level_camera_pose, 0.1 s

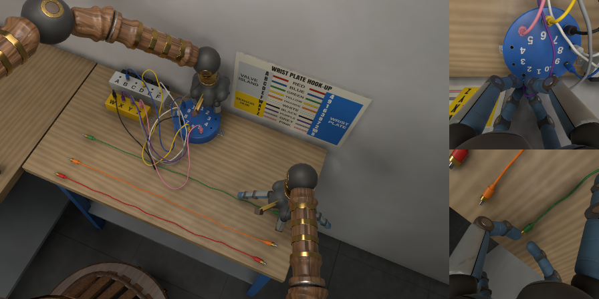R 245 1211 392, 0 100 0, 33 0 94, 21, tips 0 -21 162, 146 0 157, 0 20 163, -146 0 158. L 9 1143 767, 7 98 16, -92 13 -36, 8, tips 0 14 179, 15 -1 178, -1 -14 179, -13 -1 178. Base. Camera 1243, 4 89 45, 100 -5 0
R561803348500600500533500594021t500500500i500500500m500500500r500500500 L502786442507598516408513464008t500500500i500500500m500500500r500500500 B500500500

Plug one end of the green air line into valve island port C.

R562808348500600500533500595022r500500499 L502788441507598516407512464000t500484491i479501487m501522486r521501486
